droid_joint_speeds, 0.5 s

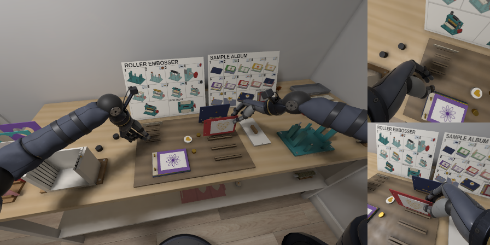R joints 69 80 -79 107 92 -35 35, 530 -308 135, 1 53 -85, 100 -1 0, 0, tips 15 40 124, 23 55 125, 6 54 125, -10 40 61, -21 40 55. L joints 67 35 -71 96 68 -83 111, 546 75 82, -21 -61 -76, -59 -54 60, 12, tips 15 -33 124, 23 -60 125, 6 -61 125, -10 -40 66, -22 -39 60. Torso joints 662. Base. Head -10 46. Camera 129 -14 575, 69 -12 -72, -17 -98 0

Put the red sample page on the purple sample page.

[0.04, -0.11, 0.02, 0.15, -0.33, -0.08, 0.42, 1.00, -0.002, -0.001, 0.001, 0.000, 0.000, 0.000, 0.000, 0.000, 0.000, -0.001, 0.003, -0.006, -0.002, 0.001, -0.005, 0.26, -0.30, -0.31, -0.36, -0.43, 0.19, -0.82, 0.87, 0.000, 0.000, 0.000, 0.000, 0.000, 0.000, 0.000, 0.000, 0.000, 0.000, 0.000, 0.000, 0.000, 0.000, 0.000, 0.000, 0.000, 0.000, 0.000, 0.00, 0.00]
